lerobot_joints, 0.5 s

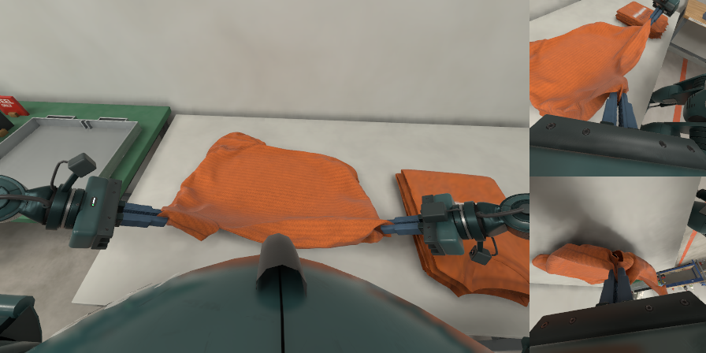R joints 95 88 -128 120 -58 32 -70, 350 -260 933, 24 67 -70, -94 34 1, 3. L joints 103 101 -124 136 -65 38 -58, 304 216 1009, 26 -74 -62, -95 -32 0, 5. Torso joints 458. Base. Head 3 50. Camera 106 4 1381, 64 3 -77, 5 -100 0
{"right_j1.pos": 95.3, "right_j2.pos": 88.5, "right_j3.pos": -127.6, "right_j4.pos": 120.0, "right_j5.pos": -57.9, "right_j6.pos": 32.1, "right_j7.pos": -69.8, "right_grip.pos": 3, "left_j1.pos": 102.6, "left_j2.pos": 100.9, "left_j3.pos": -124.4, "left_j4.pos": 136.4, "left_j5.pos": -64.7, "left_j6.pos": 38.2, "left_j7.pos": -58.3, "left_grip.pos": 5, "t1.pos": 457.8, "forward.pos": 0.0, "left.pos": 0.0, "turn_left.pos": 0.0, "pan.pos": 3.1, "tilt.pos": 49.9}

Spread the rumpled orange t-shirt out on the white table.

{"right_j1.pos": 91.6, "right_j2.pos": 90.0, "right_j3.pos": -130.2, "right_j4.pos": 121.0, "right_j5.pos": -60.1, "right_j6.pos": 34.2, "right_j7.pos": -79.1, "right_grip.pos": 0, "left_j1.pos": 90.4, "left_j2.pos": 104.0, "left_j3.pos": -125.0, "left_j4.pos": 138.2, "left_j5.pos": -64.5, "left_j6.pos": 37.6, "left_j7.pos": -74.0, "left_grip.pos": 0, "t1.pos": 458.0, "forward.pos": -0.1, "left.pos": 0.1, "turn_left.pos": 0.0, "pan.pos": 3.1, "tilt.pos": 49.8}
